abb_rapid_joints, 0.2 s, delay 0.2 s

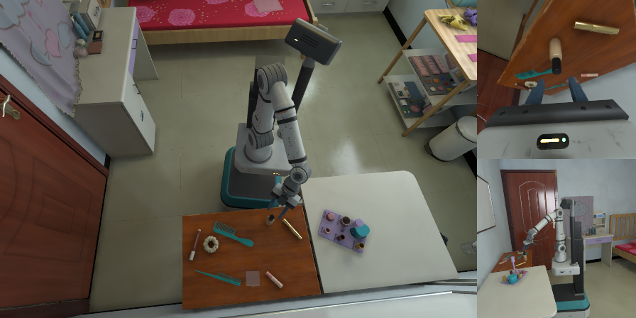R joints -27 -6 131 -45 44 -91, 456 79 146, 49 -30 -82, 52 86 0, 48. Torso joints 311. Base. Camera 739 -78 1194, -44 -2 -90, -9 100 2
MoveAbsJ [-26.9,-5.8,131.3,-45.1,43.7,-91.3], vmax, fine, tool0;
g_MoveTo 48.4;
Set_torso [310.7];
Set_base [0.0,0.0,0.0];

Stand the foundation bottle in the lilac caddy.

MoveAbsJ [-26.2,-3.7,132.3,-47.7,41.2,-88.6], vmax, fine, tool0;
Set_base [0.1,0.0,0.0];
